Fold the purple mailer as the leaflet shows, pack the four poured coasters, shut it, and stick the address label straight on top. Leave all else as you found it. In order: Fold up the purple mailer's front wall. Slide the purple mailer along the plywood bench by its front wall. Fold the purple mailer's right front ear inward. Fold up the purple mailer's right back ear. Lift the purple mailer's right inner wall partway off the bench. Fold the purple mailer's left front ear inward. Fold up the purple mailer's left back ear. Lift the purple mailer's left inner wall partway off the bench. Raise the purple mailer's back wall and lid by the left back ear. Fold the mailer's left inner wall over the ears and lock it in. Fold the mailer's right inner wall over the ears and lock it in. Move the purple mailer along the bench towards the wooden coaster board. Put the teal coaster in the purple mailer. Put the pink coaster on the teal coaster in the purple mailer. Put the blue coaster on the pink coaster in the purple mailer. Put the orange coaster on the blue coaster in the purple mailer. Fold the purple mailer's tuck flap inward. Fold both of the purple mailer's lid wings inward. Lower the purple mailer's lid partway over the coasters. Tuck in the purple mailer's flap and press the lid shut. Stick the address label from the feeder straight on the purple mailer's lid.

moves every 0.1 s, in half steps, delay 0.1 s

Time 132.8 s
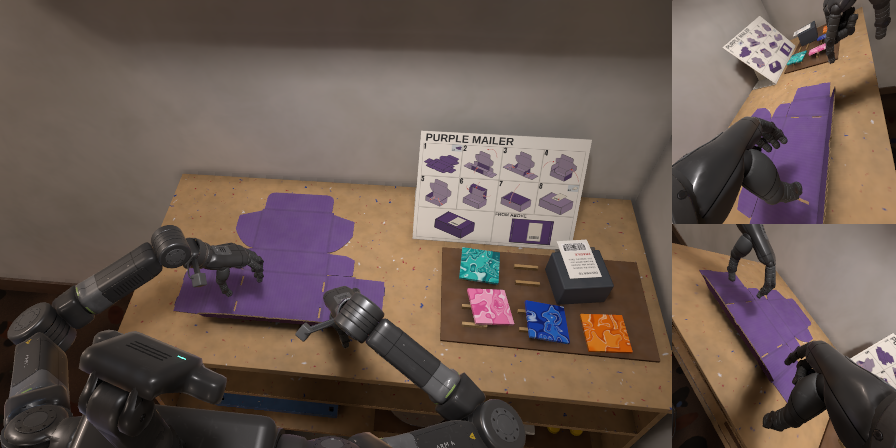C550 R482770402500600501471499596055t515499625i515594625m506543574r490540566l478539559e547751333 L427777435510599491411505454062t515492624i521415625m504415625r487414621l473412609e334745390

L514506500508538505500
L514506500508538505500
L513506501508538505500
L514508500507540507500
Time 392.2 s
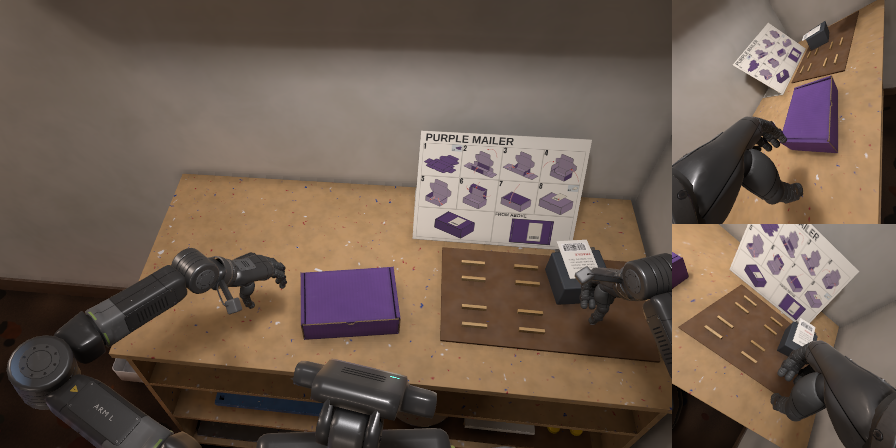C550 R613754393491597476513525596026t515526624i521567625m504568625r487568622l472570609e625725307 L442765421507600505420509441065t515493625i521413625m504413626r488412622l473411609e364708351

R574496455479534496500
R551498469485522497500
hold
R501498498498502499500
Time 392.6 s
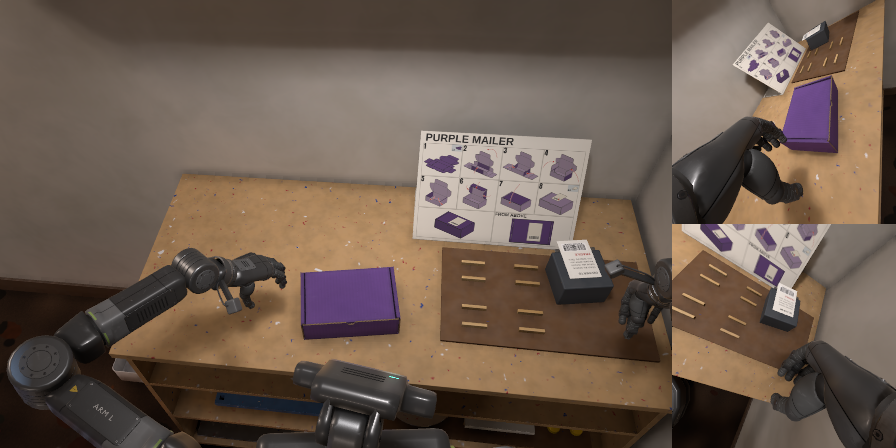C550 R627753383486593465533537587026t515526624i521567625m504568625r487568622l472570609e625725306 L442765421507600505420509441065t515493625i521413625m504413626r488412622l473411609e364708351

hold
hold
hold
hold
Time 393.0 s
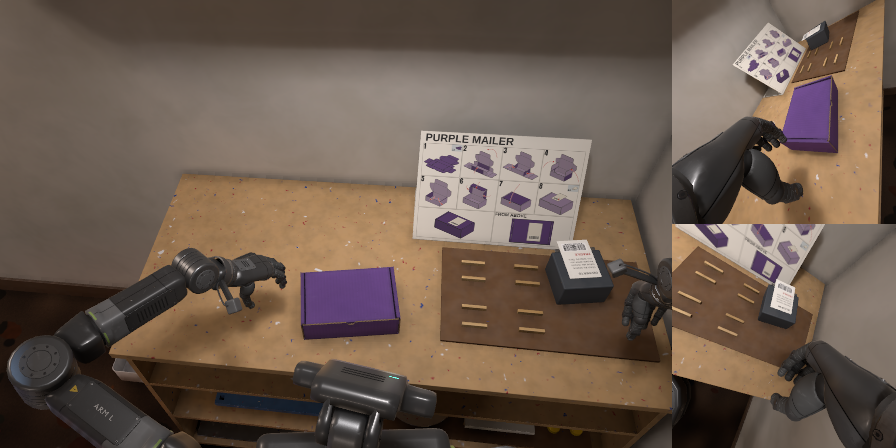C550 R627753383486593465534538586026t515526624i521567625m504568625r487568622l472570609e625725306 L442765421507600505420509441065t515493625i521413625m504413626r488412622l473411609e364708351

R497498501 L497500501
R496498502
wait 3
B500498503
B502492513
